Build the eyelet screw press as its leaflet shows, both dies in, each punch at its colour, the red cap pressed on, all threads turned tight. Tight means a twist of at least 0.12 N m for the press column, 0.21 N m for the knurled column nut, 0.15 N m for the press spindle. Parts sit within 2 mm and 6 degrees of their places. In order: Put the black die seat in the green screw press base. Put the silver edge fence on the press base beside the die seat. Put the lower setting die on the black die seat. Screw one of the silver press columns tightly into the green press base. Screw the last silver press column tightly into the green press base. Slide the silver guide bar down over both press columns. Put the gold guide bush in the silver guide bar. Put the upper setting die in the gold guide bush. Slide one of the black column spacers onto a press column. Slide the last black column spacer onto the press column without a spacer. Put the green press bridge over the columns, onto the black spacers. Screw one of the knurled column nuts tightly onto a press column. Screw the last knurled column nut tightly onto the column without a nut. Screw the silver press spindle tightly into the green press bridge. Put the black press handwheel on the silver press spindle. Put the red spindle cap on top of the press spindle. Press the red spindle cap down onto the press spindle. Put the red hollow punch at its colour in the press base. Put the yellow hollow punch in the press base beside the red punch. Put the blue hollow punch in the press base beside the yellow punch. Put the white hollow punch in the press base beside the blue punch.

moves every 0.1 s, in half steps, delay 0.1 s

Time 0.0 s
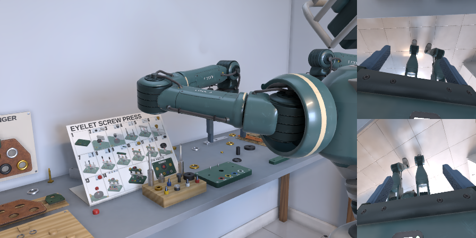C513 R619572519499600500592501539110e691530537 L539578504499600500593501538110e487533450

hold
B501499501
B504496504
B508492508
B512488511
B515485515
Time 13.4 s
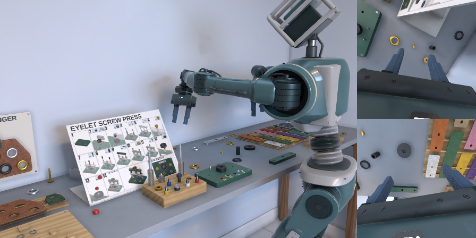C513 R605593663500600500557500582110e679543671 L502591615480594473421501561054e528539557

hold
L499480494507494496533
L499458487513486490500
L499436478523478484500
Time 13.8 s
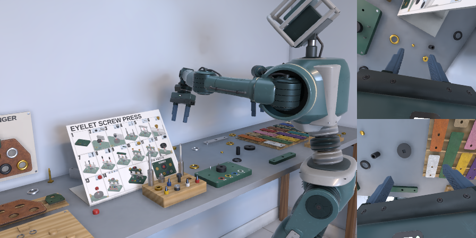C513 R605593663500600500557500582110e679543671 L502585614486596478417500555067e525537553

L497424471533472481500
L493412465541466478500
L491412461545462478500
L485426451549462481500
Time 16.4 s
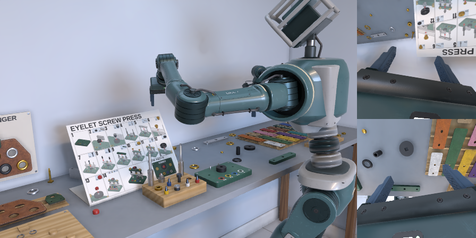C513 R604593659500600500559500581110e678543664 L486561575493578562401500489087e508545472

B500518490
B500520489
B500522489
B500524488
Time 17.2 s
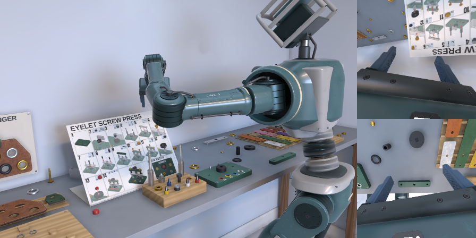C513 R600593644500600500565500576110e675543643 L477561569497578562400500496087e491545465

R498500501 B500531484
B500532483
B500534482
B500535482
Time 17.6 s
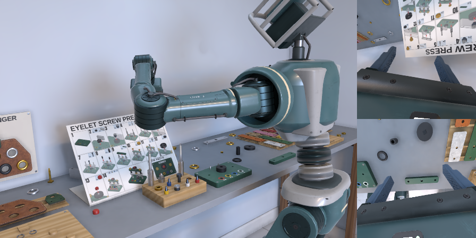C513 R597593634500600500568500573110e671543629 L470561565501578563400500501087e478545461

B500536482
B501537481
B501537481
B501538480
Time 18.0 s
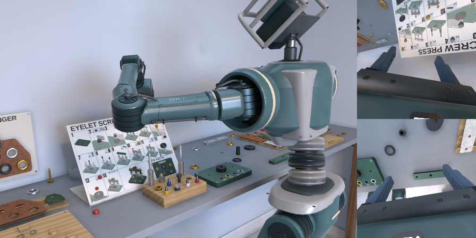C513 R593593623500600500573500569110e666543614 L462561561504578562400500507087e464545457

B500539480
B500540479
B501540479
B501540479
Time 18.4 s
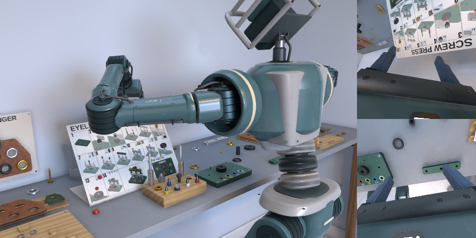C513 R588593611500600500577500564110e660543597 L453561558508578562401500513087e448545453

B500540480
B500540480
B501540479
B501540479
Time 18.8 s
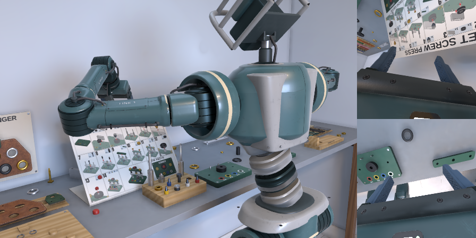C513 R581593599500600500581500559110e653543581 L444561554512578561402500520087e432545450

B501540479
B500539480
B500538480
B500538480
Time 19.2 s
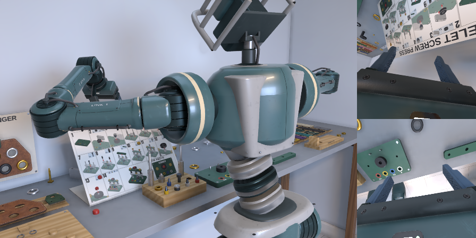C513 R574593588500600500584500554110e645543565 L434561552516578560403500526087e417545449

B501537481
B501536482
B500535482
B500534482
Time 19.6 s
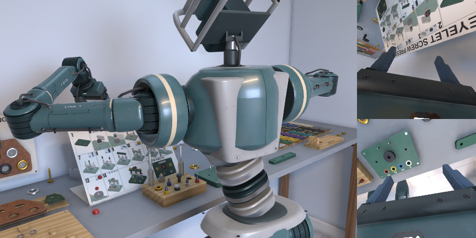C513 R567593577500600500588500548110e637543551 L424561550520578559405500532087e402545448

B500533483
B501532484
B501530484
B500529485
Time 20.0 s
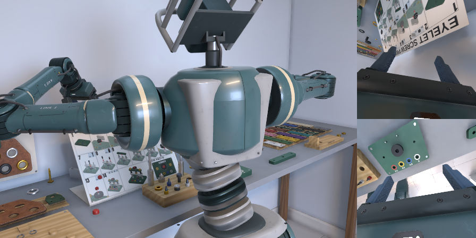C513 R561593570500600500590500544110e629543540 L417561550522578558407500536087e389545449

B500528486
B500526486
B500524487
B500522488
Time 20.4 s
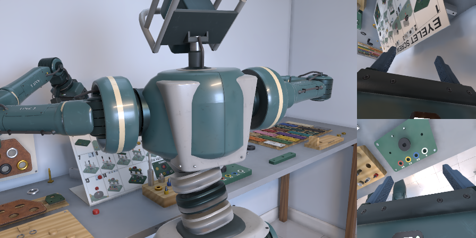C513 R555593563500600500591500540110e622543530 L411561549525578557408500540087e378545450

B500521490
B500519491
B500517491
B500515492
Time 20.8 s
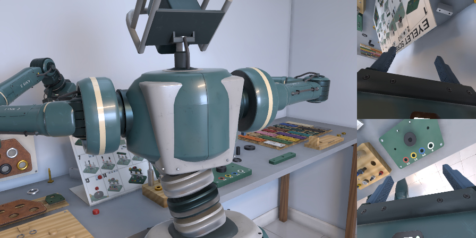C513 R550593558500600500593500538110e616543523 L406561549527578557410500543087e371545450

B500513493
B500511494
B500509495
B500507497
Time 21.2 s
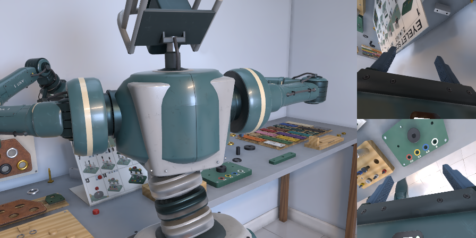C513 R547593555500600500594500535110e613543519 L403561549528578556411500545087e366545451

B500504498
B500502499
hold
hold
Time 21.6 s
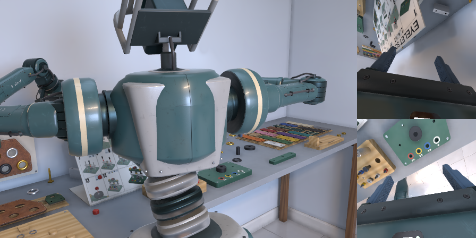C513 R547593554500600500594500535110e612543519 L402561549528578556411500545087e365545451

L488502516
L474504532
L463512547
L456522557500498500500
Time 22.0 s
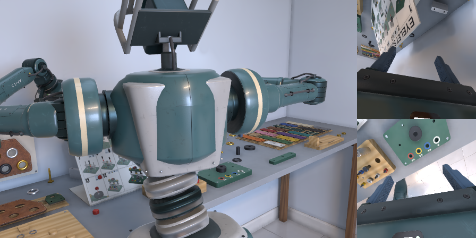C513 R547593554500600500594500535110e612543519 L397562555528578556411500546087e366546455

L454540560
L458556557502498501500
L464570549
L473582538
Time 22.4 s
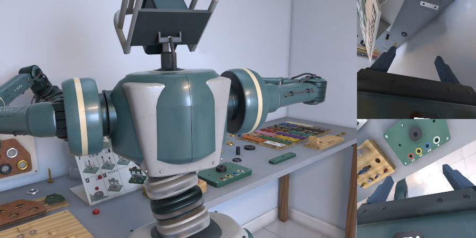C513 R547593554500600500594500535110e612543519 L388574567528578556411500545087e369550463

L483590527
L492592521
L499592515500498500500
L505594513
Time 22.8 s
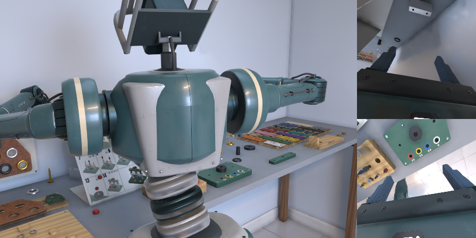C513 R547593554500600500594500535110e612543519 L386592571528578556410500545087e371558466

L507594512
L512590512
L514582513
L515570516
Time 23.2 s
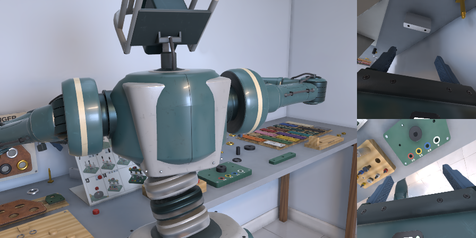C513 R547593554500600500594500535110e612543519 L388614574528578556410500544087e375566469

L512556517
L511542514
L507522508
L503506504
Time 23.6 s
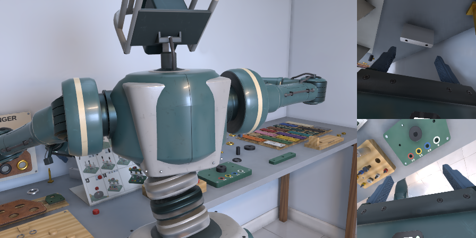C513 R547593554500600500594500535110e612543519 L391624577528578556410500544087e379571472

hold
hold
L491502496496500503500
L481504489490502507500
